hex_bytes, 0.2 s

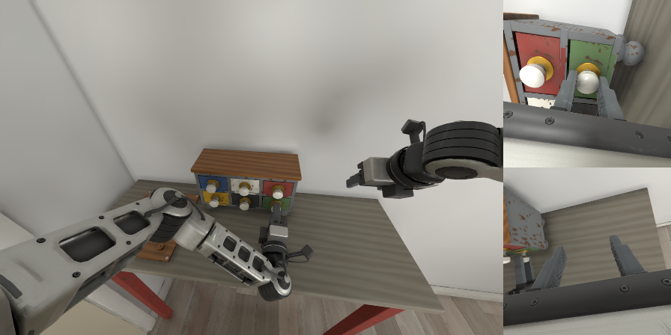R 282 293 306, 7 83 56, 99 0 -11, 62. L 77 450 350, 12 0 99, -9 100 2, 28. Base. Camera 528, 0 62 79, 100 0 0

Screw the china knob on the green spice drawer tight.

8008008008008008006E880D8058057F87F6C8DC9D800800800
